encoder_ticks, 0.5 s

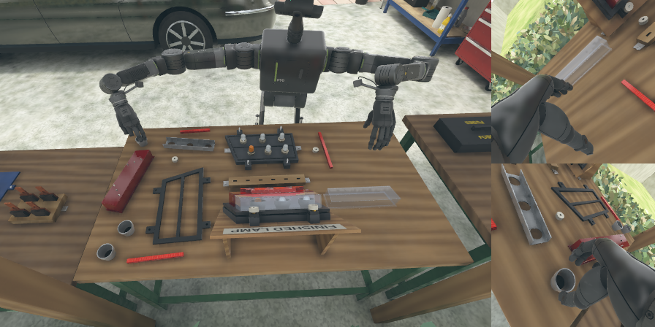R joints 100 79 -82 46 120 -83 -71, 460 -643 61, 0 1 -100, 78 62 1, 58, tips 15 11 125, 24 83 125, 7 83 125, -10 40 66, -21 39 60. L joints 114 75 -84 124 76 -80 50, 463 298 137, 0 0 -100, -100 1 0, 96, tips 15 12 123, 21 -106 124, 4 -106 125, -13 -107 122, -28 -104 102. Torso joints 177. Base. Camera 1169 -103 783, -63 -7 -77, -10 100 -1
3182,2942,1114,2572,3414,1101,1235,58,15,11,125,24,83,125,7,83,125,-10,40,66,-21,39,60,3349,2897,1088,3463,2914,1140,2622,96,15,12,123,21,-106,124,4,-106,125,-13,-107,122,-28,-104,102,177,0,0,2048

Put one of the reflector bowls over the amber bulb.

3172,2933,1113,2553,3416,1107,1220,58,15,10,125,24,83,125,7,84,125,-10,41,67,-21,39,60,3349,2896,1088,3463,2914,1140,2622,96,15,12,123,21,-106,124,4,-106,125,-13,-107,122,-28,-104,102,177,0,0,2048
